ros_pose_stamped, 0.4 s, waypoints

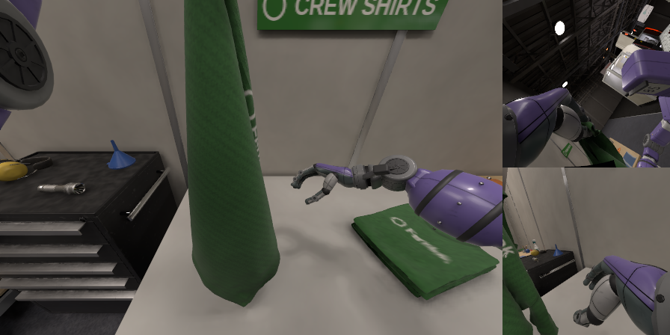R 532 -150 1070, -18 72 -67, 90 40 19, 50, tips 15 14 125, 21 80 126, 4 79 126, -13 80 121. L 403 51 1591, -5 -77 -63, 44 55 -71, 0, tips 13 -43 124, 23 -49 125, 7 -53 127, -13 -47 121. Base. Head 0 32. Camera 152 0 1390, 85 0 -53, 0 -100 0
right_pose: {position: {x: 0.5318, y: -0.1504, z: 1.0700}, orientation: {x: -0.464, y: -0.787, z: -0.290, w: 0.285}}
right_gripper: {position: 0.0501}
right_thumb: {thumb_x: 0.0147, thumb_y: 0.0145, thumb_z: 0.1247}
right_index: {index_x: 0.0209, index_y: 0.0797, index_z: 0.1256}
right_middle: {middle_x: 0.0043, middle_y: 0.0793, middle_z: 0.1256}
right_ring: {ring_x: -0.0127, ring_y: 0.0801, ring_z: 0.1214}
left_pose: {position: {x: 0.4032, y: 0.0506, z: 1.5912}, orientation: {x: 0.216, y: 0.877, z: -0.422, w: 0.074}}
left_gripper: {position: 0.0000}
left_thumb: {thumb_x: 0.0129, thumb_y: -0.0425, thumb_z: 0.1244}
left_index: {index_x: 0.0225, index_y: -0.0488, index_z: 0.1252}
left_middle: {middle_x: 0.0073, middle_y: -0.0526, middle_z: 0.1266}
left_ring: {ring_x: -0.0129, ring_y: -0.0469, ring_z: 0.1214}
base: {forward: 0.0000, left: 0.0000, turn_left: 0.000}
head: {pan: -0.001, tilt: 0.558}

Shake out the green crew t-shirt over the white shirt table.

right_pose: {position: {x: 0.5237, y: -0.1322, z: 1.0536}, orientation: {x: -0.418, y: -0.761, z: -0.277, w: 0.412}}
right_thumb: {thumb_x: 0.0148, thumb_y: 0.0145, thumb_z: 0.1248}
right_ring: {ring_x: -0.0127, ring_y: 0.0799, ring_z: 0.1214}
left_pose: {position: {x: 0.3885, y: 0.0536, z: 1.5913}, orientation: {x: 0.262, y: 0.862, z: -0.430, w: 0.066}}
left_thumb: {thumb_x: 0.0193, thumb_y: -0.0766, thumb_z: 0.1058}
left_index: {index_x: 0.0180, index_y: -0.0284, index_z: 0.1150}
left_middle: {middle_x: 0.0045, middle_y: -0.0398, middle_z: 0.1193}
base: {forward: -0.0001, left: 0.0001, turn_left: 0.000}
head: {pan: -0.001, tilt: 0.559}
